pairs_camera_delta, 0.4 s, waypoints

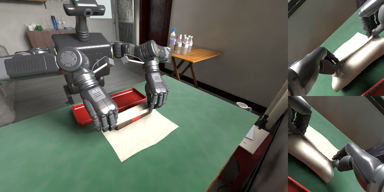R -108 94 429, 4 83 56, 72 37 -59, 0, tips 14 43 123, 22 51 126, 4 50 126, -12 47 122, -28 49 109. L 30 45 519, -9 87 48, -43 -47 77, 0, tips 19 -44 123, 22 -56 127, 4 -41 121, -12 -47 121, -27 -49 109. Base. Camera 368, 3 -85 -53

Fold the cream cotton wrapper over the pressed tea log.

R: position x=+5 y=-1 z=-18 rotation rx=-0.1 ry=+0.0 rz=+0.2 grip=+35 thumb thumb_x=+2 thumb_y=-23 thumb_z=+2 index index_x=-1 index_y=+22 index_z=+0 middle middle_x=+0 middle_y=+23 middle_z=+0 ring ring_x=-1 ring_y=+25 ring_z=+0 little little_x=-1 little_y=+27 little_z=+0 | L: position x=+13 y=-4 z=-12 rotation rx=+0.1 ry=-0.1 rz=-0.2 grip=+36 thumb thumb_x=-5 thumb_y=+26 thumb_z=+1 index index_x=-2 index_y=-18 index_z=-2 middle middle_x=-1 middle_y=-32 middle_z=+4 ring ring_x=-1 ring_y=-27 ring_z=+1 little little_x=-1 little_y=-26 little_z=+0 | base forward=+0 left=+0 turn_left=+0.0
